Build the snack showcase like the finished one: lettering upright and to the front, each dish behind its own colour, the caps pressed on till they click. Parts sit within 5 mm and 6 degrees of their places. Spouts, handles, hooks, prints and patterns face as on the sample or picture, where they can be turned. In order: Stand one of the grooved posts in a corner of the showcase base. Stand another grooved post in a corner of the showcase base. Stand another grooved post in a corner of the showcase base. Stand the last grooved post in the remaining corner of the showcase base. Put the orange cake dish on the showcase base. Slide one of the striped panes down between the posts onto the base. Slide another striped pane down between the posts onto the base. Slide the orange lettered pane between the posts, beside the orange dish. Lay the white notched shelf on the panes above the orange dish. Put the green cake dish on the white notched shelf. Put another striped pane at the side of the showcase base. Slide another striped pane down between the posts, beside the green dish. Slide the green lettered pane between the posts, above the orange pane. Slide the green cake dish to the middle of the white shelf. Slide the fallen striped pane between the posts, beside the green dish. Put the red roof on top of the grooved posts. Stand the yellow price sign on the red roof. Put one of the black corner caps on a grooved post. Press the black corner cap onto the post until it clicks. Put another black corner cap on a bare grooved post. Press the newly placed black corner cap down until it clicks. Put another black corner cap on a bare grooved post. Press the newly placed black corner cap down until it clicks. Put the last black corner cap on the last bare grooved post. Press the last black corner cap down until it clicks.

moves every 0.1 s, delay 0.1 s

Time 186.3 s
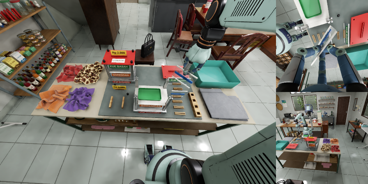C556 R557587337499600499579501562000t500491646i506504644m495504645e551508254

R444494499499518501500
R443497499499517501500
R443498499500518501500t501520488m519483483
R443498499500518501500
R443498498499517501500
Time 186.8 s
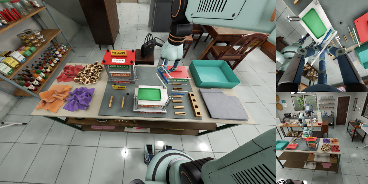C556 R523585337499600500596502529000t500490646i505504644m495504645e548508255

R444498499499516502500
R446499499500515502500t501521487
R449502499500515501500
R457505499500513501500
R469507499500511501500
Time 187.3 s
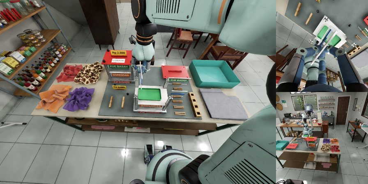C556 R499585336498600500600502504000t500490646i505504644m495504645e541511261

R481508499500509501500
R490509500
R495508500t501521487m518483483
R498505500t501521487
R499503500t501521487
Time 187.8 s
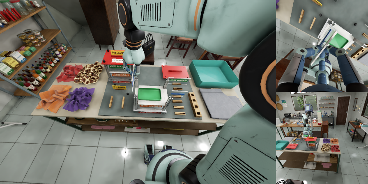C556 R493589336497600500600503496000t500490646i505504644m495504645e538512263

R500502500t501521487
Rt501521487
Rt501521487
Rt501521487
Rt502521487m518482484
Rt502521487
Rt502521487
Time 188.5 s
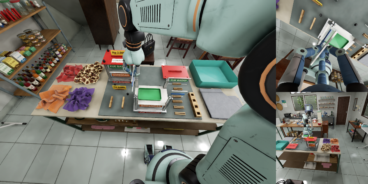C556 R492589336497600500600503497000t500490646i505504644m494504646e538512263

Rt502521487
Rt502521487
R500501500500498499500t502521487
R500504500500497498500t502521487
R500509500t502521487
R500512500500499500500t502521487m517482484
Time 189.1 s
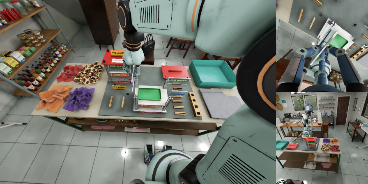C556 R493591336498600500600502499000t500490646i505504644m494503646e538512264

R500511500t502521487
R500509500t502521487
R500508500t502521487
R500507500t502521487
R500504500t502521487
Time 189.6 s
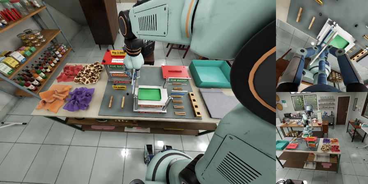C556 R493597336498600500600502500000t500490646i505504644m494503646e537513265

Rt502521487
Rt502521487
Rt502521487
R500501500t502521487
R500506500t502521487
R500513500t502521487
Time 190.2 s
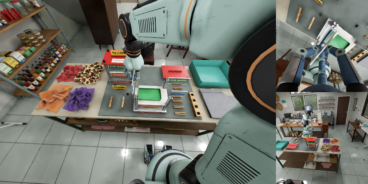C556 R493599336498600500600502500000t500490646i505504644m494503646e537513265

R500522500t502521487
R500528500t502521486
R500530500t502522486
R500527500t502522486
R500521500t502521486
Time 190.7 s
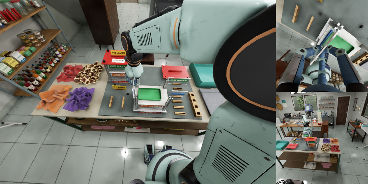C556 R492613336498600500600502500000t500490646i505504644m494503646e535515269

R500514499t502521486m516482484
R500510500t502521486
R500509500t502522486
Rt502522487
Rt502522487m516482485
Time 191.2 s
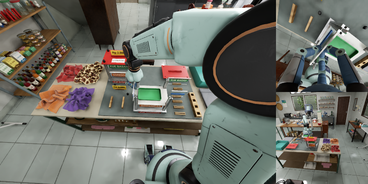C556 R492618336498600500600502500000t500490646i505504644m494503646e534516271

R500500500t502522487
Rt502522487
Rt502517490i484490488m513487489
Rt501506497i494496497m505495497
Rt500499500i501500500m499500500
Rt500497500i503501500m497501500
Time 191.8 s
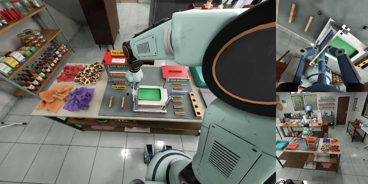C556 R492618336498600500600502500002t500489647i505505645m493504646e534516271

Rt500496499i504502499m496502499
Rt500491500i508504501m491505500
Rt500491500i509504502m491505501
Rt500496500i508503502m493504501
hold
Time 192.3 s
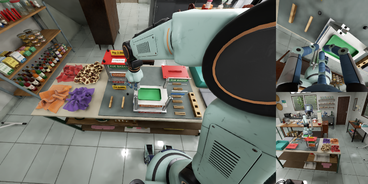C556 R492618336498600500600502500021t500479646i513509646m485508646e534516271

Rt500501500m499501500
hold
hold
hold
hold
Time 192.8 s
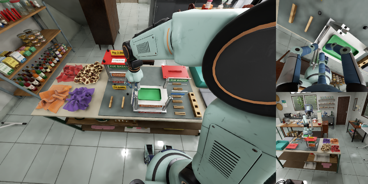C556 R492618336498600500600502500024t500480646i517510646m483510647e534516271

hold
hold
hold
hold
R500492500t500496500i504502500m496502500
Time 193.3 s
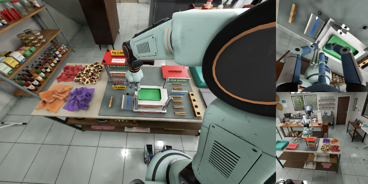C556 R492618336498600500600502500024t500480646i517510646m483510647e534516271

R500484500
R501480500500497500500m497502500
R504480500500494500500
R516481503500490500500
R529483506501486499500
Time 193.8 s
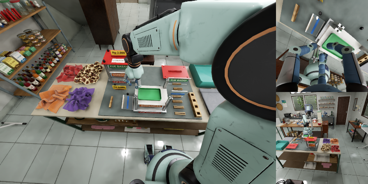C556 R494609336498600500600502506032t500476646i520512646m479512647e537514267

R542487508501485499500
R550491509500485500500
R555493509500484500500
R556494510500483499500
R555496510500482499500
